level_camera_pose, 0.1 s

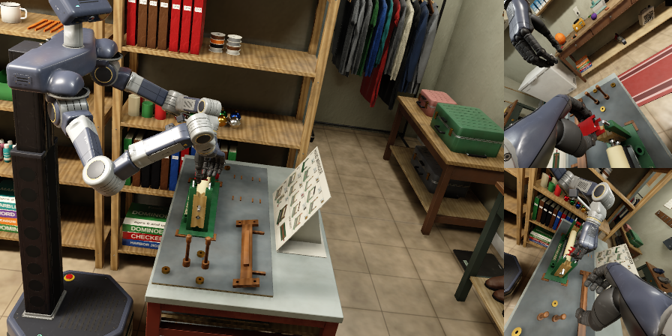R -48 757 1361, -2 100 0, 31 0 95, 42, tips 15 18 124, 21 75 125, 3 76 125, -12 76 122, -27 78 109. L -60 858 1557, 0 100 1, -15 -1 99, 14, tips 15 -32 123, 24 -62 124, 6 -62 124, -10 -42 56, -22 -42 51. Base. Camera 1114, 7 46 89, 99 -14 0
R488689590498600500531500595042t500500500i500500500m500500500r500500500l500500500 L485714639500600501485499599014t500500500i500500500m500500500r500500500l500500500 B500500500

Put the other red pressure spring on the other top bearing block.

Rt500501500i500499500 L487717636500600500491500600000t502484495i498507498m500508497l501501501
